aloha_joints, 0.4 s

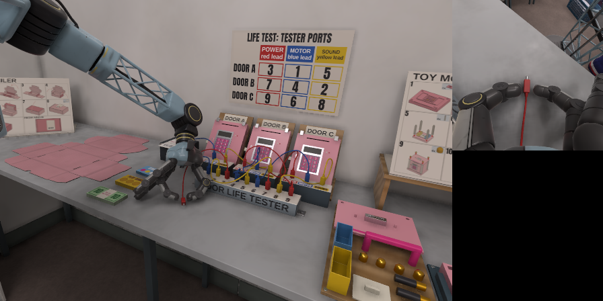R joints -86 88 -52 73 -143 -82 33, 445 468 11, -13 -69 -72, -99 5 14, 20, tips 0 -23 158, 30 125 157, 0 20 160, -30 124 157. Torso joints 589. Base. Camera 375 -188 402, 27 90 -34, 96 -27 5
[-1.499, 1.528, -0.911, 1.276, -2.502, -1.439, 0.570, 0.13, 0.000, -0.023, 0.158, 0.030, 0.125, 0.157, 0.000, 0.020, 0.160, -0.030, 0.124, 0.157, 0.589, 0.000, 0.000, 0.000]

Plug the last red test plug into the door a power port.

[-1.499, 1.535, -0.911, 1.268, -2.508, -1.443, 0.569, 0.10, 0.000, -0.020, 0.158, 0.030, 0.125, 0.157, 0.000, 0.017, 0.160, -0.030, 0.125, 0.158, 0.589, 0.000, 0.000, 0.000]
